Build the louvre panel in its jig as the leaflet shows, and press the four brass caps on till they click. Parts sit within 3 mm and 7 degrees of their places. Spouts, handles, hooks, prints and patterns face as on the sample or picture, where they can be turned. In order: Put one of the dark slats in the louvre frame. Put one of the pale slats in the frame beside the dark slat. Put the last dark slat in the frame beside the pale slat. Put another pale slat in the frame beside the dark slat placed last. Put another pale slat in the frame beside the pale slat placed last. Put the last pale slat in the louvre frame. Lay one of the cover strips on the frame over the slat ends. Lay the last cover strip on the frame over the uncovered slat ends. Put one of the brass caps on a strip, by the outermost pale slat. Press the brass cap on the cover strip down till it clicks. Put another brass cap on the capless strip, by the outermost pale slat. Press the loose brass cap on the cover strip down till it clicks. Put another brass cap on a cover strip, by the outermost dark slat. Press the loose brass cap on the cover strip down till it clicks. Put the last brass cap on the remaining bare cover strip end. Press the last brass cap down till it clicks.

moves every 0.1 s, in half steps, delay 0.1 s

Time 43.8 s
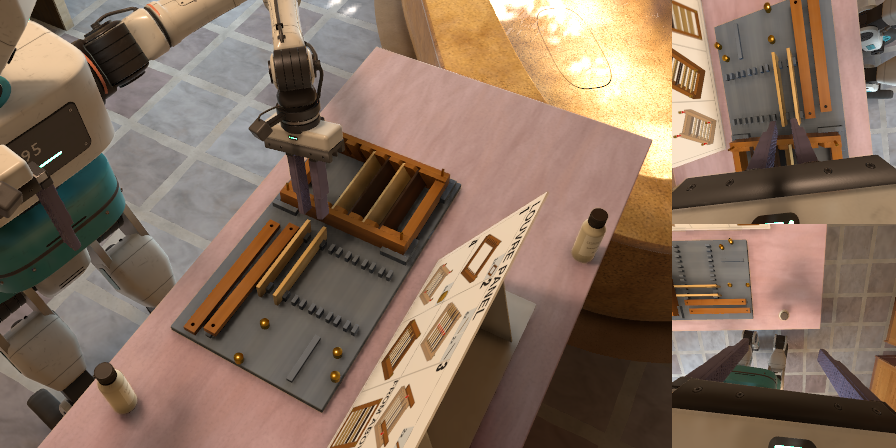C551 R399672368500600500436500424128e329620346 L483731435504596473415518550026e467666527

L473518431510502520500
L485526460506500512500
L494524484
L500514498
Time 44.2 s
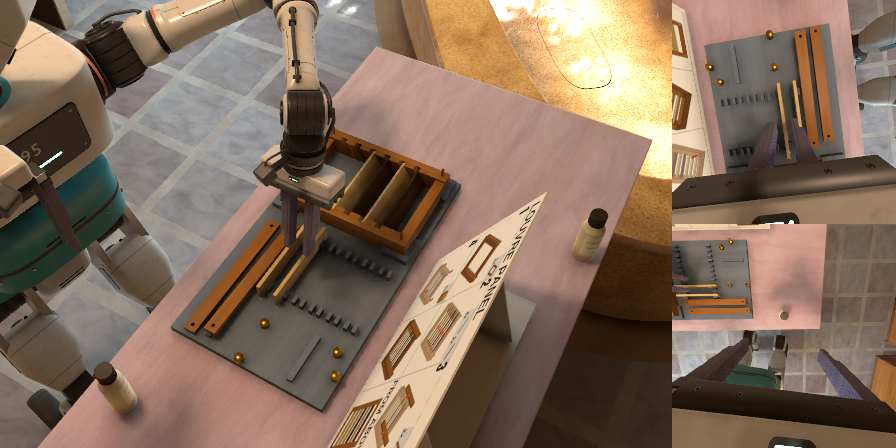C551 R399672368500600500436500424128e329620346 L477734421489598483414500551026e474660507

L500506500
hold
hold
L500508500
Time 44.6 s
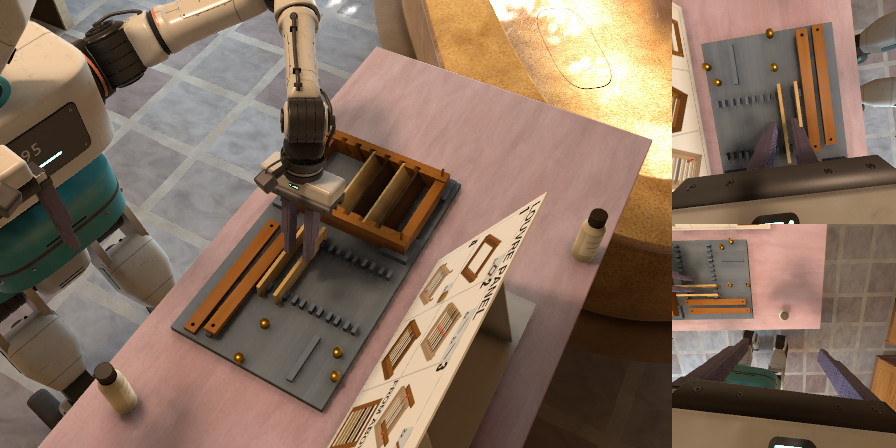C551 R399672368500600500436500424128e329620346 L477736420490598482414500551026e474661506

L500516500
L500530502
L500536502e502506496
L500532500
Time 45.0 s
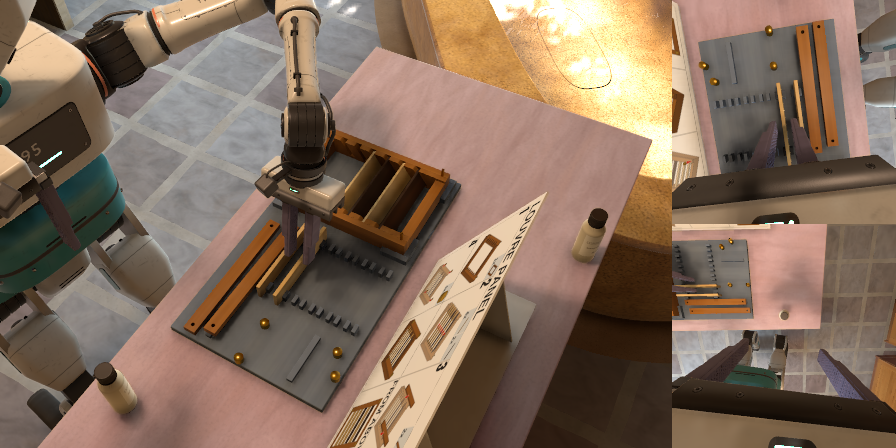C551 R399672368500600500436500424128e329620346 L477740420490598482414500551026e475662506

L500522498
hold
hold
hold
